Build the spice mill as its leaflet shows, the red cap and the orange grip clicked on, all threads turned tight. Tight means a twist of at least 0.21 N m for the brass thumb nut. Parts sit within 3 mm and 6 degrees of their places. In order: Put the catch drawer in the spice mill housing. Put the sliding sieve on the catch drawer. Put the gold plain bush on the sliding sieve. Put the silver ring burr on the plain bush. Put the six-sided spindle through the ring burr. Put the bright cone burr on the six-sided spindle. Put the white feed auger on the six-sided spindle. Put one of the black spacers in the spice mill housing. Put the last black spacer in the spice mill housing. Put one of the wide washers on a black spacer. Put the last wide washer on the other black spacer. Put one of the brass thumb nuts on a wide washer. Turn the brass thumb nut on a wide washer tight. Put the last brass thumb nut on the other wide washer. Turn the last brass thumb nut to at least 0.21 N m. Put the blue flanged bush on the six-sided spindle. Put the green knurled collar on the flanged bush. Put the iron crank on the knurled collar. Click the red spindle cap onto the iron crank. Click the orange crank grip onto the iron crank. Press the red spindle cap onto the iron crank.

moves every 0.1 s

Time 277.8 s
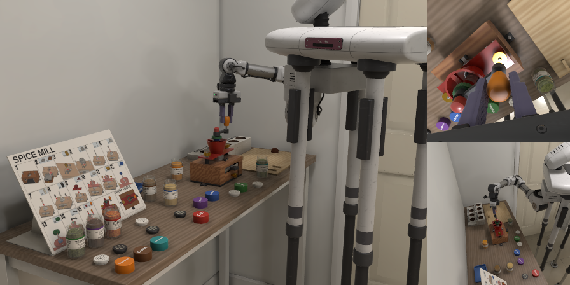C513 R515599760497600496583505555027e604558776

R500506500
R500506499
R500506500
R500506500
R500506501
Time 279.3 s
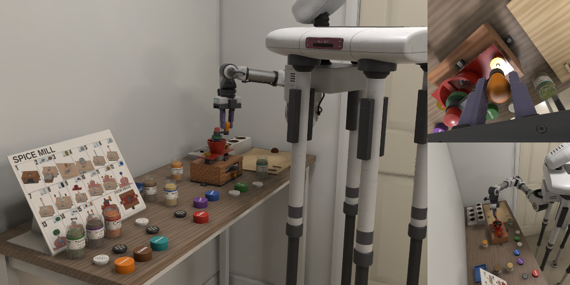C513 R515605760496600496583505555028e605562777

hold
hold
hold
hold
hold
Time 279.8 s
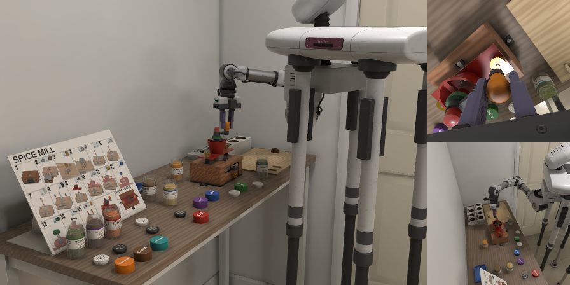C513 R515605760497600496583505555028e605562777

R499504499
R499501499
R499499499
R499497499499500500510
R499498499499500500509
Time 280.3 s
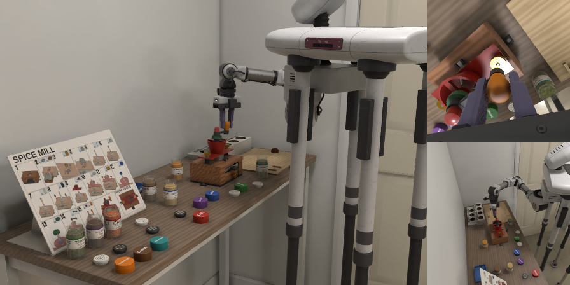C513 R515604760497600496583504555028e604561777

hold
hold
R500499500
R501492500
R502484499
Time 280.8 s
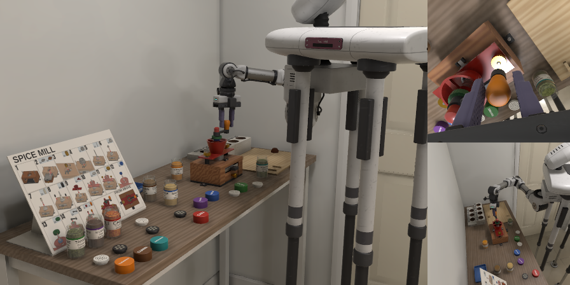C513 R515603760497600495583505555037e604560777

R510479495
R519477489
R528475484e527480486
R532475482500500500524e533472480
R528480484e528479482
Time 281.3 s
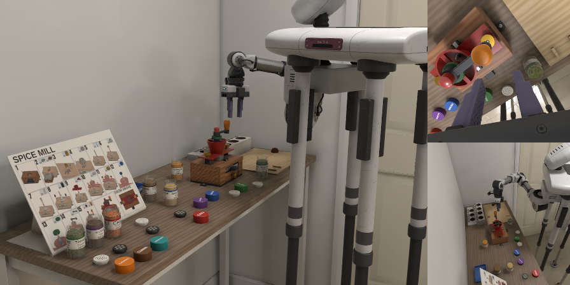C513 R525591754497600496583505555037e614552771

R519486488
R509494494
R503498499
hold
hold
hold
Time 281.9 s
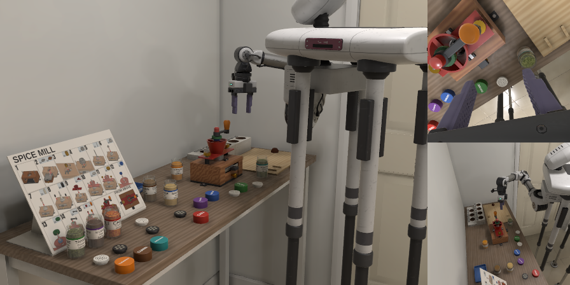C513 R530587751497600495583505555061e618550769

hold
hold
R494501497501500500474
R486502494
R474505490501500499500
R465506487502500499500
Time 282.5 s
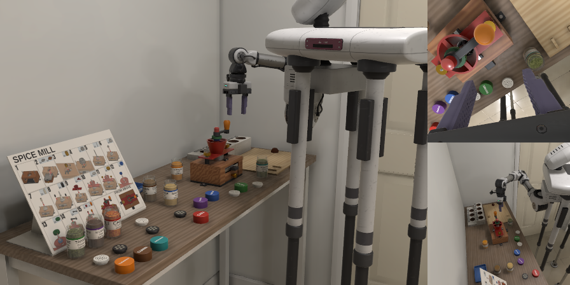C513 R523589749498600497583504555057e613548770

R459507485502500499500
R457508483503500499500
R463509486
R472510489502500500500e465501506
R485515495501500500500e478516509
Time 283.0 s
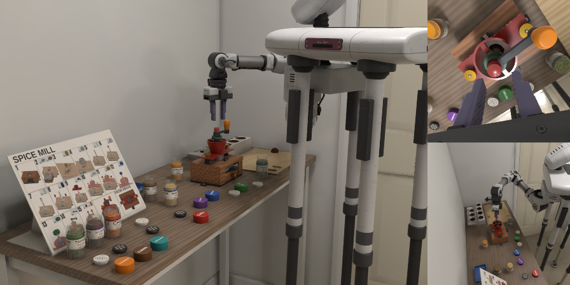C513 R505593742500600501583500555035e590543774

R494520497e489518508
R499521499e497515505
R500517500
R500514500
R500512500
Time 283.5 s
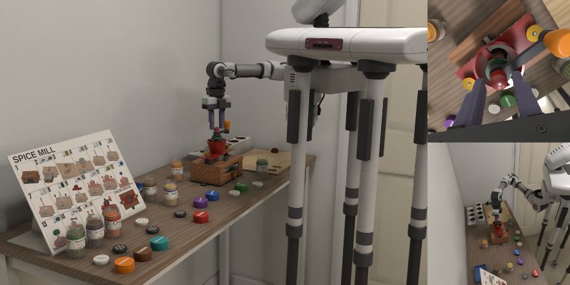C513 R505602742500600501583500555035e587549777

R500508500
R500503500
hold
R500500500500500500466
hold
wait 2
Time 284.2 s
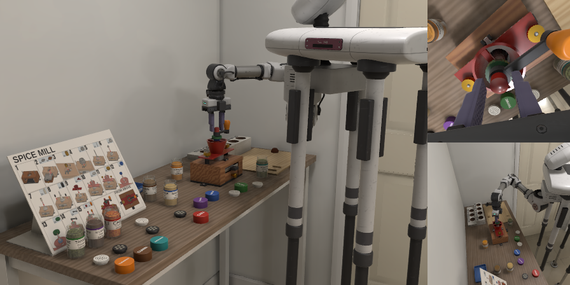C513 R505604742500600501583500555032e587550777

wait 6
R500501500
R500503500
R500505500
R500507500
R500508500
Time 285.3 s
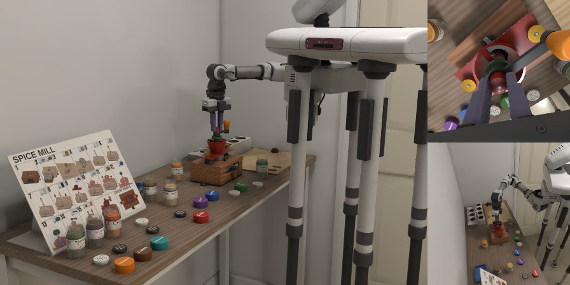C513 R505604742500600501583500555021e587550777

hold
R499501501
R499500501
hold
hold
hold
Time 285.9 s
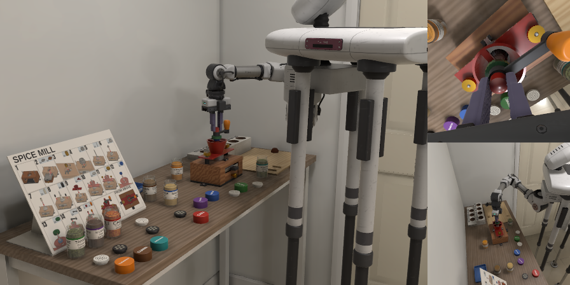C513 R504604742500600501583500555021e587550777

hold
R501499500
R501498500
hold
R500497500
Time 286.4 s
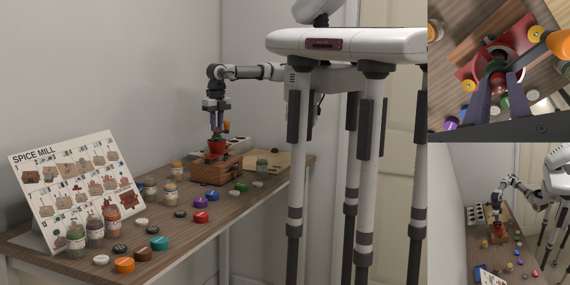C513 R505603742500600501583500555021e587550777

hold
hold
hold
R499501499
R499502499500500500513
hold
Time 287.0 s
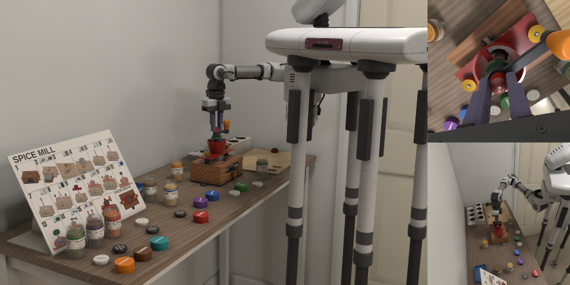C513 R504604742500600501583500555021e587550777

R500501500
hold
hold
R500500500
R500499500
